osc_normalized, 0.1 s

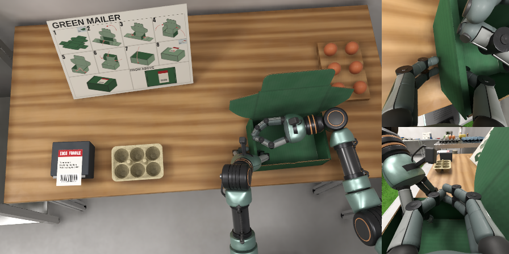R 628 104 113, -2 97 -26, 100 3 1, 0, tips 0 -7 145, 12 2 146, -12 1 144. L 589 112 40, 43 -38 -82, -19 -93 33, 25, tips 0 21 144, 12 -21 146, -12 -20 145. Base. Camera 316 343 1322, 29 -3 -96, -11 -99 0

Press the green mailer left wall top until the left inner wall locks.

[0.000, 0.000, 0.000, 0.000, 0.000, 0.000, 1.00, 0.000, 0.000, 0.000, 0.000, 0.000, 0.000, 0.000, 0.000, 0.000, 0.000, 0.000, 0.000, 0.000, 0.000, 0.000, 0.51, 0.000, 0.000, 0.000, 0.000, 0.000, 0.000, 0.000, 0.000, 0.000, 0.000, 0.000, 0.000]
